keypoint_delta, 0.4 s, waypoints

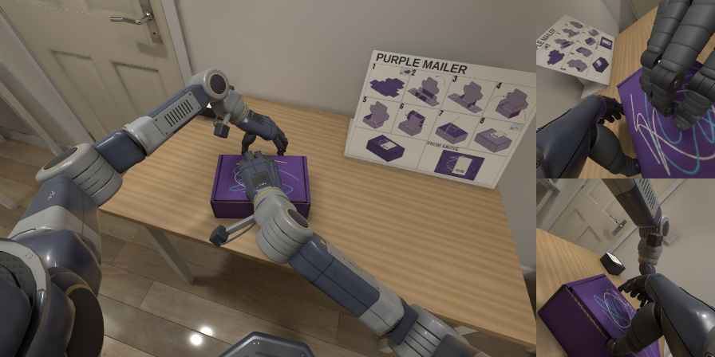R -35 495 371, -5 86 50, -32 -49 81, 84, tips 14 -3 124, 21 97 126, 4 96 126, -13 97 122, -28 96 106. L -14 534 500, 0 100 1, -100 0 -5, 80, tips 14 1 124, 21 -94 125, 4 -94 125, -12 -95 121, -28 -94 107. Base. Head 12 52. Camera 1384, 0 79 61, 100 0 0

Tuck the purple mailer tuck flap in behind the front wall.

R502481506495493510506512483t495521500i500500500m500499500r500500500l500501500 L502501495494499500503500499t510501500i503500500m500500500r500500500l500499499 B500500500
